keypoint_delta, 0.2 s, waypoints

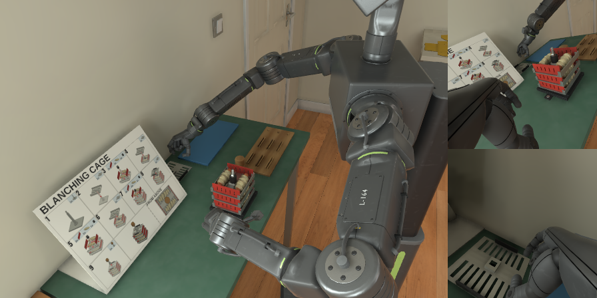R -217 799 1053, -16 91 -39, -91 1 41, 20, tips 14 17 91, 14 61 92, 5 37 62, -8 33 55, -18 33 50. L -31 722 620, 20 93 31, 59 14 -79, 18, tips 14 -18 90, 14 -61 91, 5 -36 62, -8 -34 56, -18 -33 50. Base. Camera 855, -3 59 81, 100 5 0

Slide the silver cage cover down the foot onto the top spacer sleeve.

R498502503490501504499500503t500503499i501496499m501500498r500501498l501499499 L500500500503500496498499503t500500500i501500501m500500500r500500499l500500500 B500499501
